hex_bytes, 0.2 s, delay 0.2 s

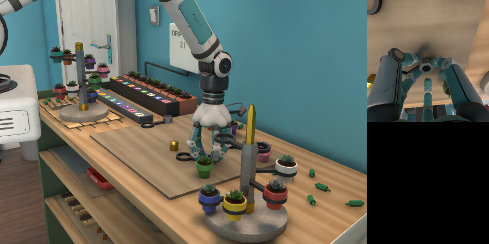R 74 468 1067, -4 100 -8, -44 -9 -89, 53, tips 0 -35 146, 20 -5 150, 20 28 146, -20 28 146, -20 -5 150. Camera 504, 0 33 94, 100 0 0

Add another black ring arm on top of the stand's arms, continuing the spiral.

800800800800800800A968008008007D38057F68008008008008008008337FC7F4
